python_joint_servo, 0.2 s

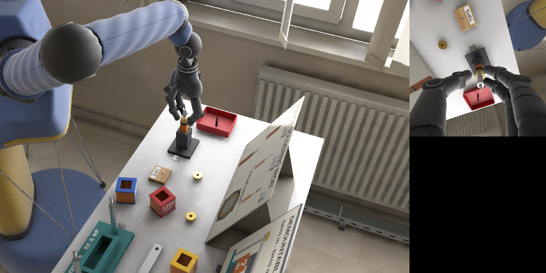R joints -28 133 42 131 -68 31 38, 560 -309 140, -1 0 -100, -57 82 0, 24, tips 0 -24 177, 15 22 178, -15 23 178. Torso joints 492. Camera 409 -1487 1182, 13 71 -69, 99 -13 5
arm.servo_j([-0.487, 2.327, 0.729, 2.278, -1.182, 0.537, 0.662])
arm.gripper.move(0.024)
arm.move_thumb(0.000, -0.024, 0.177)
arm.move_index(0.015, 0.022, 0.178)
arm.move_middle(-0.015, 0.023, 0.178)
torso.move(0.492)

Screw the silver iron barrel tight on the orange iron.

arm.servo_j([-0.481, 2.337, 0.718, 2.278, -1.168, 0.537, 0.248])
arm.move_middle(-0.015, 0.022, 0.178)
